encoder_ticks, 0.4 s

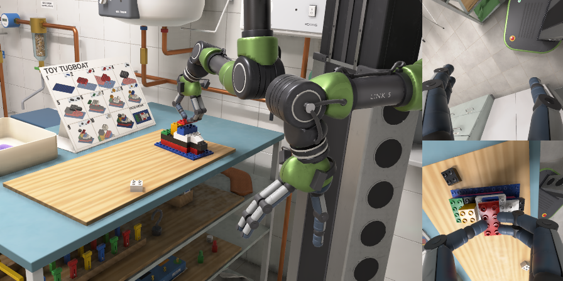R joints 85 -20 117 19 -61 149, 138 -532 119, 0 0 -100, -52 85 0, 14, tips 0 -17 129, 12 15 131, -12 15 131. L joints 1 -50 136 0 -109 -1, 148 222 140, 28 0 -96, -96 0 -28, 126, tips 0 75 145, 12 -74 147, -12 -74 147. Torso joints 724. Base. Camera 470 819 529, -28 -90 -32, -96 28 5
3017,1820,3375,2266,1355,3747,14,0,-17,129,12,15,131,-12,15,131,2057,1476,3595,2043,803,2038,126,0,75,145,12,-74,147,-12,-74,147,724,0,0,2048

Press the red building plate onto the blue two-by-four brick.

3011,1816,3361,2254,1378,3765,0,0,-7,124,12,8,127,-12,7,127,2057,1476,3595,2043,803,2038,126,0,75,145,12,-74,147,-12,-74,147,724,0,0,2048
